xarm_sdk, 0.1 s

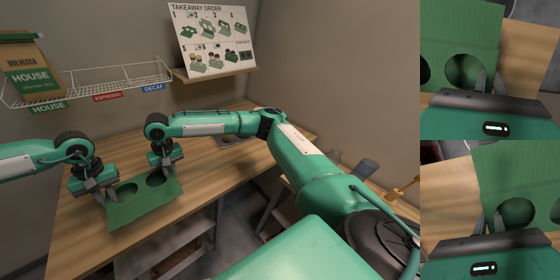R 513 -59 58, -8 -1 -100, -10 99 0, 17. L 496 145 60, -18 -1 -98, -8 100 1, 17. Base. Camera 132 -37 516, 70 -34 -63, -44 -90 0
right.set_servo_cartesian([512.9, -59.3, 57.8, -179.8, -4.4, -174.0])
right.set_gripper_position(134)
left.set_servo_cartesian([495.6, 145.1, 59.5, 179.7, -10.2, -175.6])
left.set_gripper_position(135)
base.move(0.0, 0.0, 0.0)

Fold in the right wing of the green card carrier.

right.set_servo_cartesian([514.6, -59.4, 55.1, -180.0, -4.2, -173.8])
right.set_gripper_position(105)
left.set_servo_cartesian([496.9, 146.3, 57.7, 179.4, -10.2, -175.4])
left.set_gripper_position(108)
base.move(0.1, 0.0, 0.0)
